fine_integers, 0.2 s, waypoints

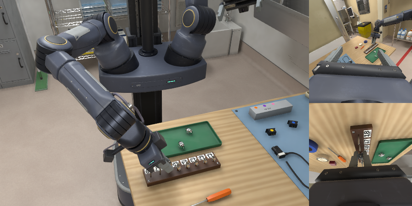R 629 -64 50, -5 53 -85, -100 -9 0, 15. L 299 249 332, 85 -48 -20, -52 -78 -34, 110. Camera 1107 -177 625, -79 14 -60, 19 98 -2
62862,-6408,5008,-20002,18214,5718,1512,29939,24894,33229,21417,-9953,19214,11000

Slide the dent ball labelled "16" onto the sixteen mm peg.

62876,-6414,3685,-20674,18832,4760,1025,29957,24897,33224,21412,-9952,19225,11000
